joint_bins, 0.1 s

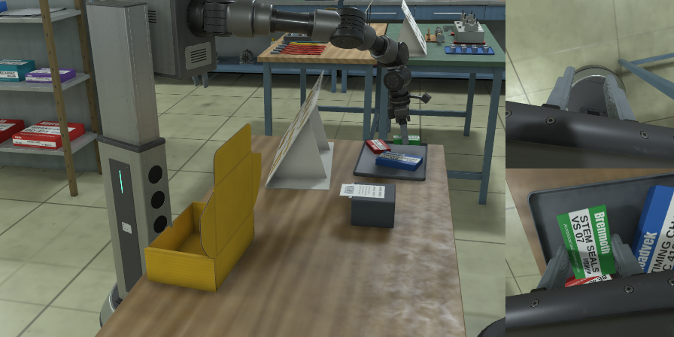R joints 83 62 -117 59 -54 5 -26, 496 -682 57, 9 -15 -98, -88 -48 0, 53. L joints 100 20 -119 134 -69 -21 21, 406 170 152, 21 0 -98, 0 -100 0, 40. Torso joints 798. Base. Camera -1290 -1483 726, 72 59 -37, 63 -78 -3

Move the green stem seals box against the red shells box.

127 127 132 131 123 124 144 111 128 128 128 129 128 128 128 93 128 128 128 128
